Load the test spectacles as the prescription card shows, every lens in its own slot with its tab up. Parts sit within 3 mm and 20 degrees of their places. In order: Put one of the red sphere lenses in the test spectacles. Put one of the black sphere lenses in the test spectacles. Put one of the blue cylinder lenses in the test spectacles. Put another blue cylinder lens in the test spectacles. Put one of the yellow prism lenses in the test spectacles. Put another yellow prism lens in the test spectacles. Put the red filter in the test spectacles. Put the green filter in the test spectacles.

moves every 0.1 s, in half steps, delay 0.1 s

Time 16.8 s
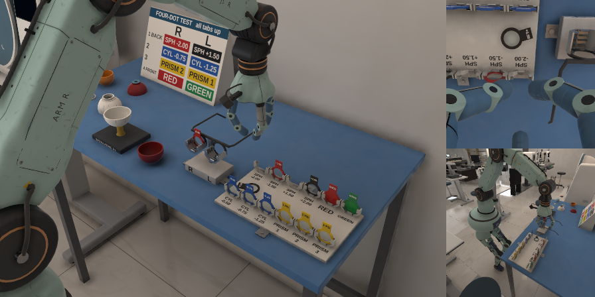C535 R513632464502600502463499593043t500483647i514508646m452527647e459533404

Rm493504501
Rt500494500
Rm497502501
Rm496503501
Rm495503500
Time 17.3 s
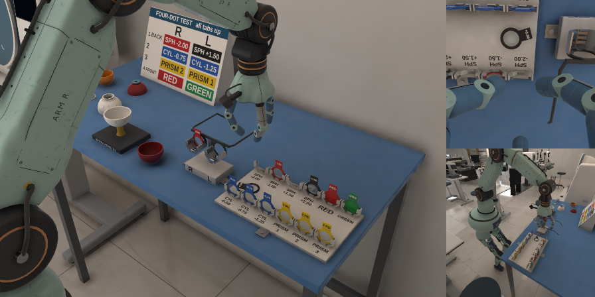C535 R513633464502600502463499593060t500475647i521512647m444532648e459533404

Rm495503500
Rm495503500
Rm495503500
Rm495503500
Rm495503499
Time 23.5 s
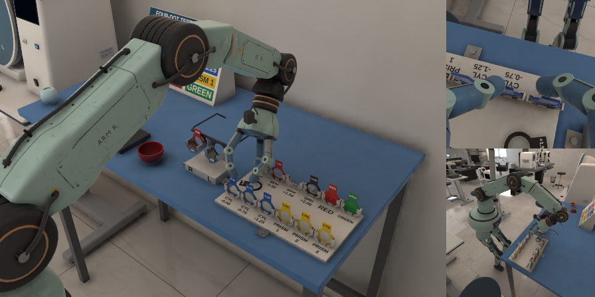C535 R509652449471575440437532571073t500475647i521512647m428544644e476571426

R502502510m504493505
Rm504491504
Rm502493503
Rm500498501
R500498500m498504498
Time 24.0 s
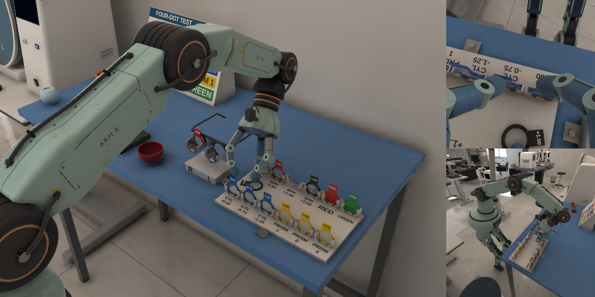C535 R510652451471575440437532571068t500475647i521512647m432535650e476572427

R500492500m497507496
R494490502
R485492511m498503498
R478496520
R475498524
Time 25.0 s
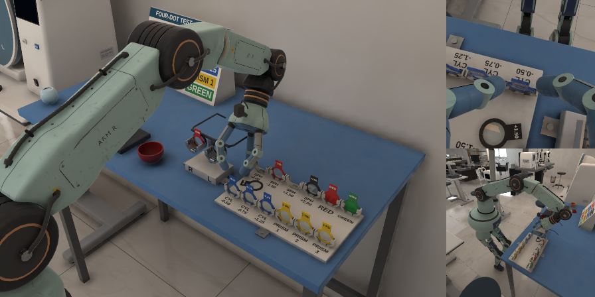C535 R504653456471575440437533571071t500475647i521512647m429541646e473573429

Rm500500501
hold
Rm498501500
Rm497501499
R499502494m496502498
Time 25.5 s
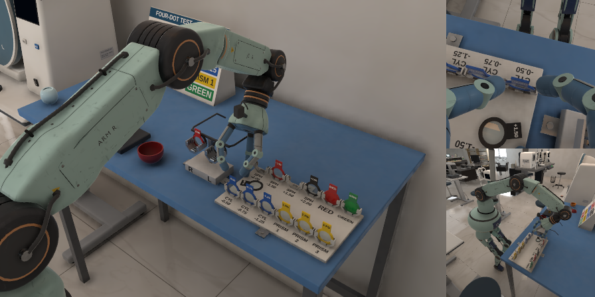C535 R504653456472575441437532571071t500475647i521512647m430540648e473573429

R499500487m495503497
R496500480
R493502479m498500498
R491502480m501497500
R491502480m505495502
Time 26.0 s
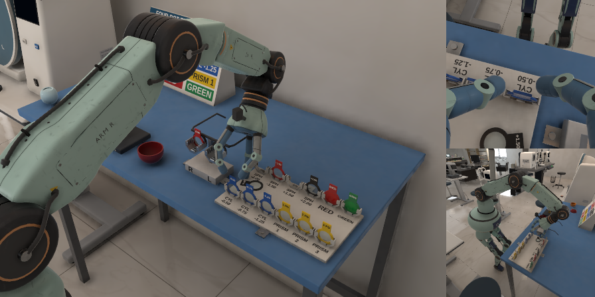C535 R503653451472575441437532571074t500475647i521512647m426542644e473568427

R490500478m507494504
R493500479m504498503
R496500480m500501501
R498500479
R498500479m497504498
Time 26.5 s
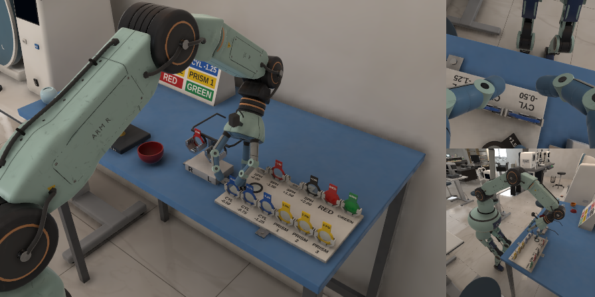C535 R501653446471575440437532571070t500475647i521512647m430540647e472563424

R500500480m497504497
R502500480m496504497
R504500479
R506500480m497500499
R508502479m499497501
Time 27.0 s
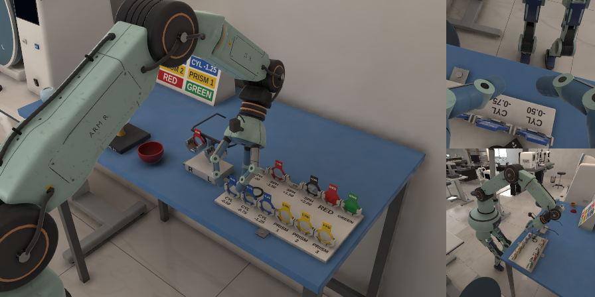C535 R502653440471575440437532571073t500475647i521512647m427544645e472559422

R508502483m501494503
Rm503492504
R501502497m504492504
Rm505495503
Rm505497501
Rm499503498
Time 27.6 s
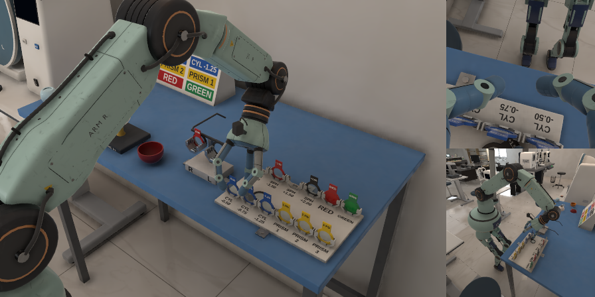C535 R503653438472575441437532571071t500475647i521512647m429539648e473558421

R499498498m496507495
R499494498m496508495
R500490500m498505497
R506490498498496501500m501499501
R520492491499486498500m503496503
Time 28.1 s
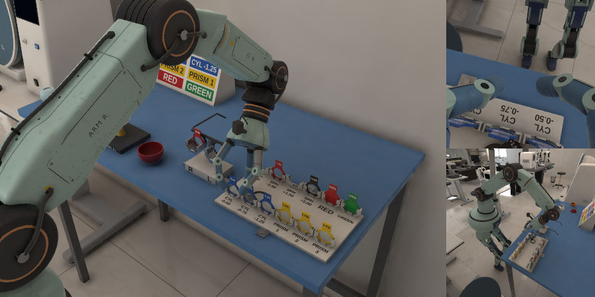C535 R503651438472575440437532570075t500475647i521512647m426546643e473558421

R531494486499478498500m503496503
R535496485500476500500m502497502
R530498489500478500500
R517500495
hold
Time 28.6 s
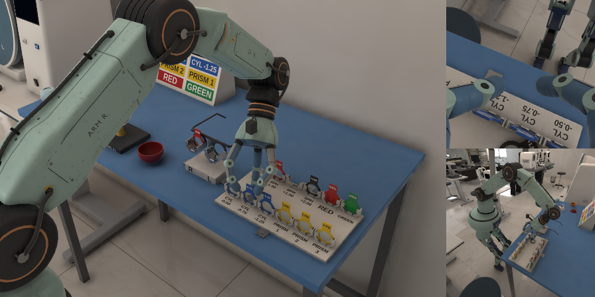C535 R511650435483575436425533558072t500475647i521512647m429541647e473558420

R500500500
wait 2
R499500498
R498504496
R498508496
R499510498
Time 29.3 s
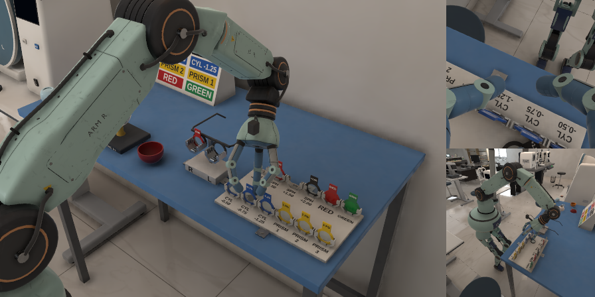C535 R511651434484575435425533557072t500475647i521512647m429541647e473558420

R500508500
R500506500
hold
R500502500
hold
Rm499500499
Rm498500499
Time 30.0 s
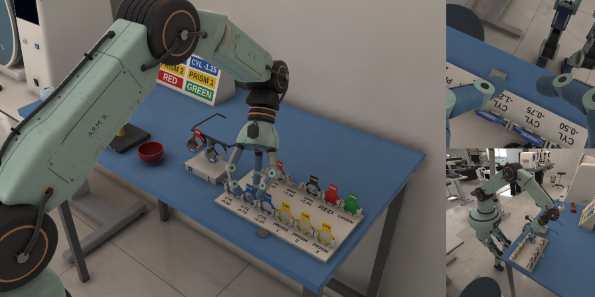C535 R511652434484575436425533558071t500475647i521512647m430541647e473558420

hold
R504500500m497501499
R515502504m497501499
R523502507m497501499
R523502507m497501499
R523502507
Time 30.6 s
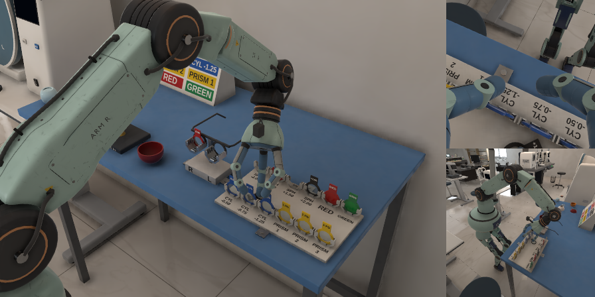C535 R515652436484575436425533558071t500475647i521512647m429541647e475561421

R525502507
R525502507
R525502507
R520502506m498501499
R512502503m499501499
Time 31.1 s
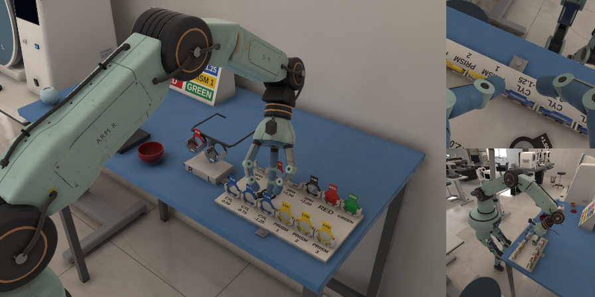C535 R521652438483575436425533558072t500475647i521512647m428541646e478566422

hold
Rm499501500
Rm499500500
hold
R500500500m499499500
R500498500
R499496498
R499494498m501500500
R500490500
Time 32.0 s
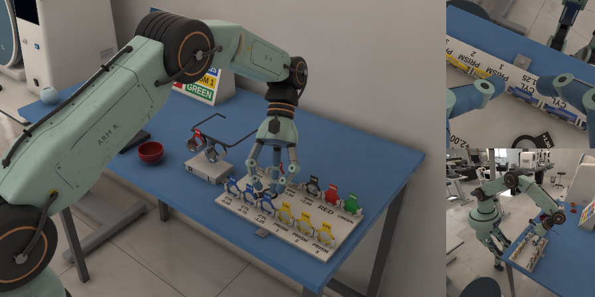C535 R521652438484575436425533557072t500475647i521512647m428541647e478566422

R501490502
hold
hold
hold
R485502496
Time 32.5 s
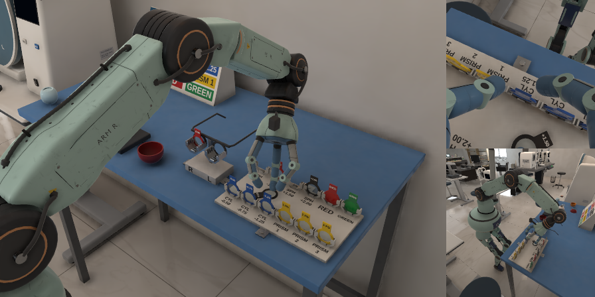C535 R522650438484575435425533557071t500475647i521512647m429541647e478566421

R473504492
R478504494
R493510499
R500510500
R500508500
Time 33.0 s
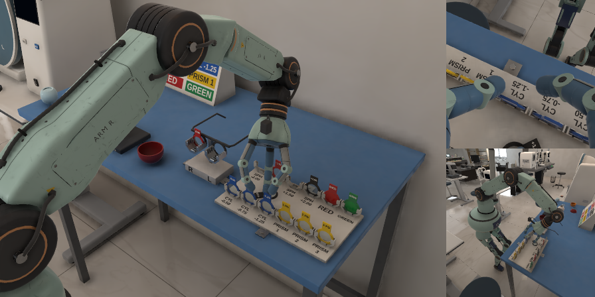C535 R518652437484575435425533557071t500475647i521512647m429541647e476564421

hold
Rm499501500
hold
Rm498503499
hold
Rm497504498
R502502499m496504497
R507502501m496504496
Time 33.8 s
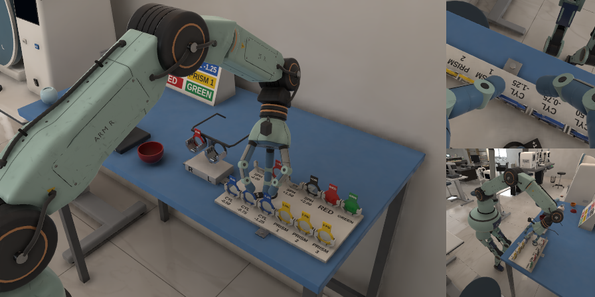C535 R518652437484575436425533558071t500475647i521512647m430542647e476563421

R515502504m495503496
R518502505m495501497
R517502504m496498499
R517502504m498495502
R517502504m504492504
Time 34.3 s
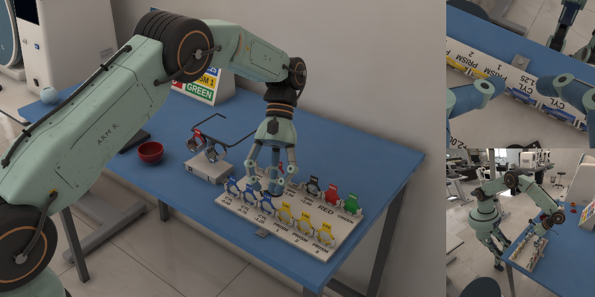C535 R522652438484575436425533558072t500475647i521512647m427541645e478567422

R512502502m504493504
Rm505496504
Rm504502502
Rm501508499
Rm498509497
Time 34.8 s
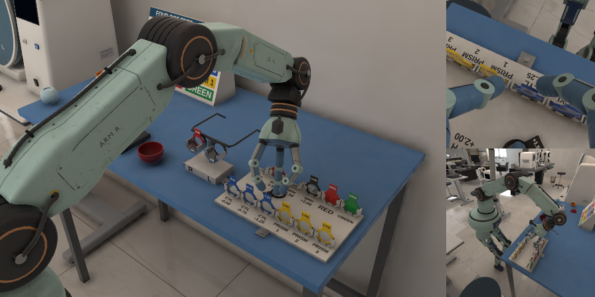C535 R523652438484575436425533558068t500475647i521512647m434538650e479569422

R500496500m495506495
R500490500m493503495
R495488504m494500496
R483492516m498499500
R471496524m501498501
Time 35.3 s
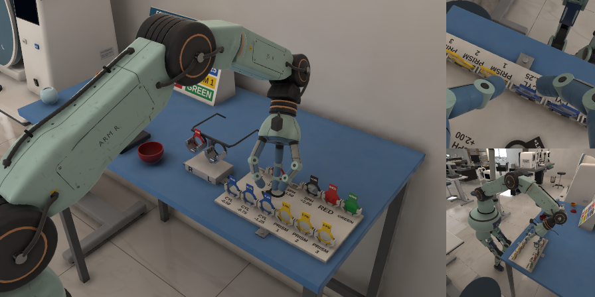C535 R522650440484575436425533558073t500475647i521512647m427543645e478568422

R466498528m502498502
R473502523
R486510513
R496516502
R500512500
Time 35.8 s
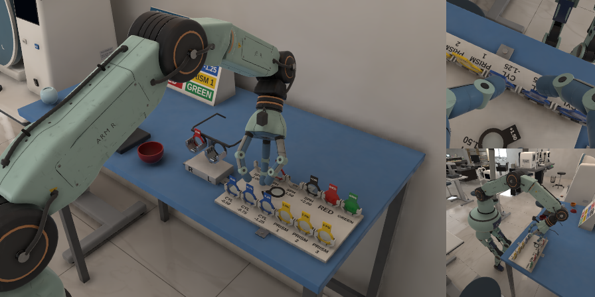C535 R516652444484574435425533557071t500475647i521512647m429541646e475568425

R500506500
hold
R502502499
hold
hold
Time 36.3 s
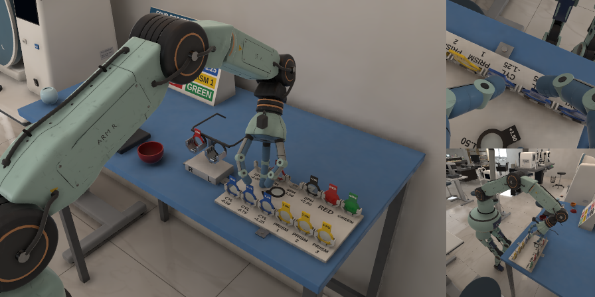C535 R516653444484575436425533557071t500475647i521512647m429541647e476569425

R503500488m499500500
R505500476
R503500477m499500500
R500500480
R499500483
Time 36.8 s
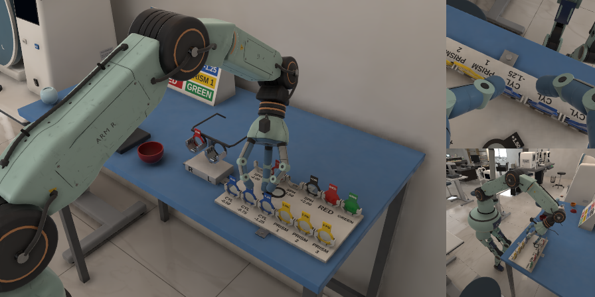C535 R517653439484575436425533558072t500475647i521512647m428541647e476565423

R500500485m500499500
R502500484m501499500
R504500485
R502500490
Rm500501500
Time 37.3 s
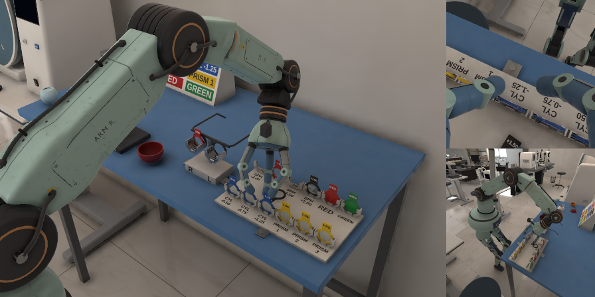C535 R517653436483575436425533558071t500475647i521512647m429540647e476563421

hold
hold
R500492500
R503484503
R521486508
R536496513
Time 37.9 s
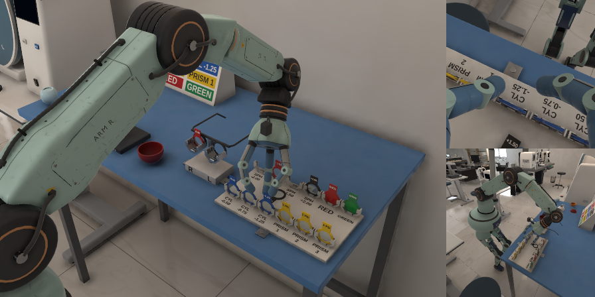C535 R518651436484575436425533557071t500475647i521512647m429541647e477563421

R527506508
R510510502
R500508500
R498506501
R500504500
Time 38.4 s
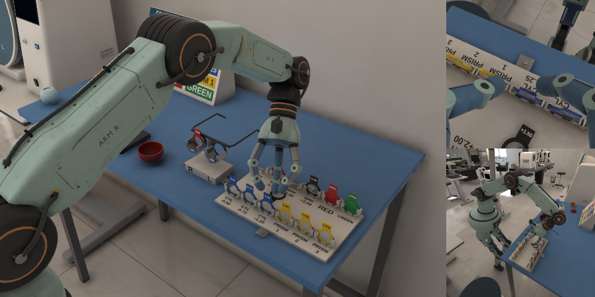C535 R523652438483575435425533557071t500475647i521512647m429541647e479568422

hold
Rm499500500
Rm498500499
hold
R500502500m497499499
hold
R509502500m497500499
R518502501m497501499
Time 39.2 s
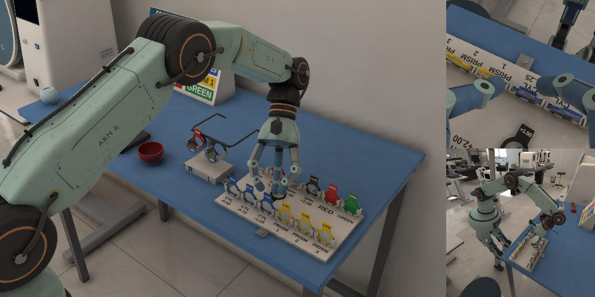C535 R523652438484575436425533558071t500475647i521512647m429540647e479568422

R522502499m497502499
R520502500m498503499
R513502499m499504499
hold
R500502500
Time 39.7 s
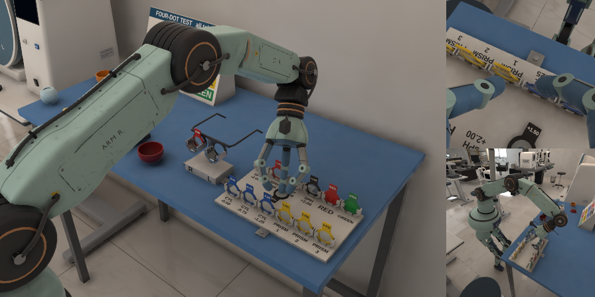C535 R527652438484575436425533558072t500475647i521512647m429542647e481571421

Rm498500499
Rm497498498
Rm497497498
Rm496497499
R509500500m497498500
R520500500m499500501
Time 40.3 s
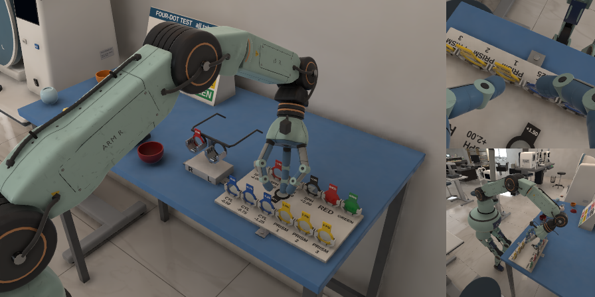C535 R528652438484575436425533558072t500475647i521512647m427539646e481572422

R523502499m503502502
R522502499m504504502
R513502499m504505501
Rm502504499
Rm499503498
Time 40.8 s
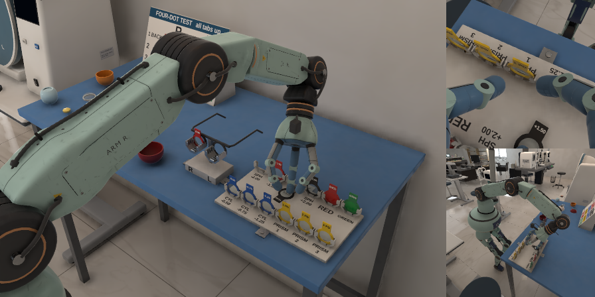C535 R532652438484575436425533558070t500475647i521512647m432543648e484576421

Rm493502495
Rm491499495
R500500500m489497495
R500498500m489495496
R500498500m493495499
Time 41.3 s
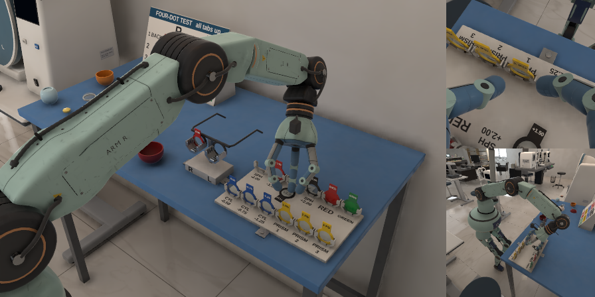C535 R532652438484575436425533558074t500475647i521512647m423540643e484575421

R500496500m505495504
R500492500m509502505
R500490500m511503505
R500492500m505504502
Rm501502500
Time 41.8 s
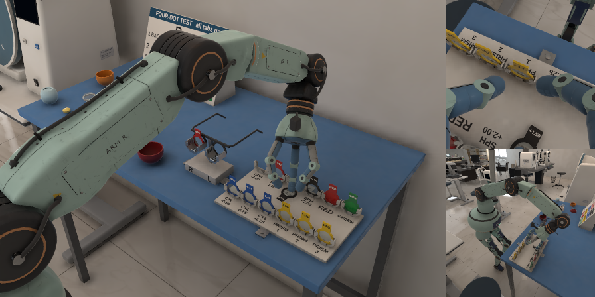C535 R532650438484575435425533557070t500475647i521512647m431540648e483575421

hold
Rm498500499
Rm499500499
Rt500492503i507504503
Rt500477505i523513505
Rt500459503i539522503
Rt500456498i541523497
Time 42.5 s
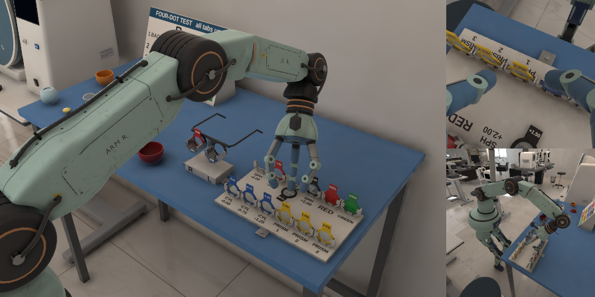C535 R532650438484575435425533557102t500452652i542524652m429541647e483575421

Rt500467495i529517495
Rt500482496
Rt500492498
Ri502501499
hold
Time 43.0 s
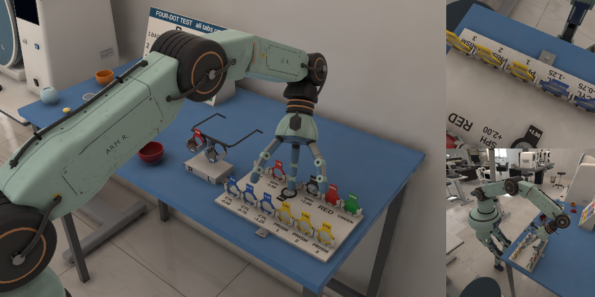C535 R532650438484575435425533557142t500418647i570541647m429541647e483575421

R500494500t500509500i493496500m507496500
R500470500t500513500i490494500m511494500
R500450500i491495500m510494500
R501446502t500508499i492495499m509495499
R501454502504500498500t500506500i491495500m510494500
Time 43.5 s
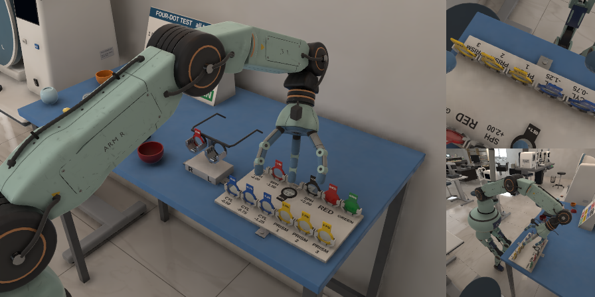C535 R532641438484575436425533557120t500431647i559534647m442534647e482571420

R501468506512506488500t500505500i491495500m510494500
R497484508520512480500t500506500i490494500m511494500
R495494509524512481500t500507500i491495500m510494500
R498496510526514480500t500508500i491495500m510494500
R498498512526514480500t500508500i490494500m510494497
